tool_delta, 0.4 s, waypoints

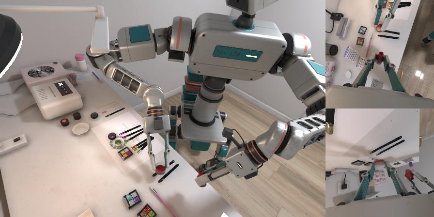R 54 567 325, 18 61 -77, 97 0 22, 39. L 196 524 258, -54 84 -1, 60 40 69, 28. Camera 633, 7 66 74, 99 -11 0

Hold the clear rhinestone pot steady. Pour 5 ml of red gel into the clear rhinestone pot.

R534398450515500512494 L493509495504516462494
